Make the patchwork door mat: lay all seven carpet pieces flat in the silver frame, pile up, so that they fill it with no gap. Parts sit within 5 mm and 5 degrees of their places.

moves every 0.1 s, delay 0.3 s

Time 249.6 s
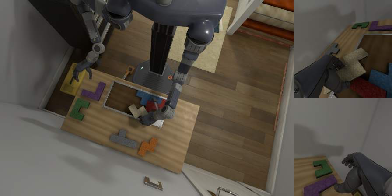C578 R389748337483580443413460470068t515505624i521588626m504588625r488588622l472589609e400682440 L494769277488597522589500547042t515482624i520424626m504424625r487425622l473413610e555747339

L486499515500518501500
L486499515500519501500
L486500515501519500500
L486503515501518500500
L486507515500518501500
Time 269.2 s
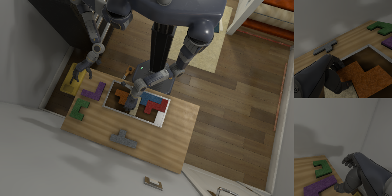C578 R389748337483580443413460470068t515505624i521588626m504588625r488588622l472589609e400682440 L461777299476597510536499593044t517483624i521424625m504424625r487425621l472429609e551750354

Lt498510500i500491500m500492500r500492500l500488500
L502501501t498510500i501495500m500495500r500495500
Li501499500m500498500l500493499
Lt498504500
R501500500 L502500501t498501500i500501500l500499500
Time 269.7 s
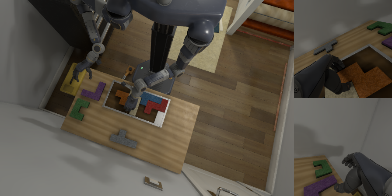C578 R389748337483580443413460470068t515505624i521588626m504588625r488588622l472589609e400682440 L462777299476597510536499593058t516489624i520416626m504417625r487417621l472418610e551750354

R499502496499502499500 L505493500
R496505491499504497500 L509484499t499499500
R492509484499507495500e489513478 L521474495499499502500t501497500
R489513478498510494500e487519472 L534467492498499504500t501501500i500495500m500495500r500495500l500495499
R488514475497511493500e490524470 L541466491497499507500
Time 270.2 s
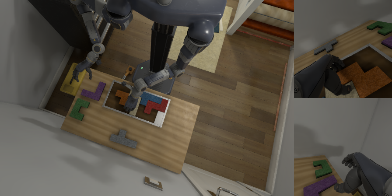C578 R388749336483580442412461472068t515505624i521588626m504588625r488588622l472589609e399684438 L463775299476597510536499593062t514494624i521417626m504416625r487416621l472414609e551750354

R488514474497511493500e493526471 L543467491496499509500
R488514474496512494500e495526470 L544470491493499510500m500499500
R487513475496512495500e497524468 L546473491491498511500
R486512474498512495500e498522467 L548477491490497512500
R486511474499512494500e498518465 L550483490489497512500
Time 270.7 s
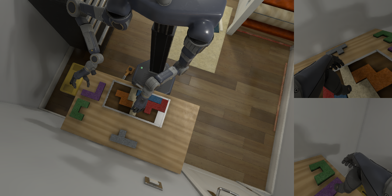C578 R381757323482580442404472491068t515505624i521588626m504588625r488588622l472589609e394697422 L481758294465594504534509594067t515494624i521412626m504412625r487411621l472409608e562752364

R488510476502511494500e498512463 L551490490487497510500
R489509478505510494500e498506463 L552496489487497507500
R491508480507509494500e499502463 L552499489488497502500
R491508482508509493500e500500464 L552500489490497499500
R491507483509508493500e501498465 L551500489492496496500
